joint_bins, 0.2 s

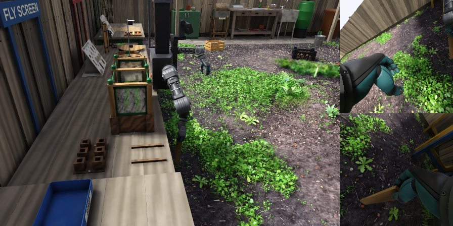R joints 24 76 -94 132 30 -81 162, 119 -330 358, -22 27 -94, -3 -96 -27, 5, tips 15 37 124, 24 57 125, 6 57 124, -10 43 56. L joints 80 78 -72 124 102 -61 -16, 439 229 729, 0 0 -100, -49 87 -1, 44, tips 15 -17 124, 24 -76 125, 6 -77 126, -10 -40 66. Torso joints 10. Base. Camera -188 -1944 1481, 12 87 -47, 99 -13 2

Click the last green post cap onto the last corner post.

126 118 128 125 126 122 133 0 128 128 128 128 128 128 128 128 128 128 128 128 128 128 128 128 128 128 128 117 128 128 128 128 128 128 128 128 128 128 128 128 128 128 128 128
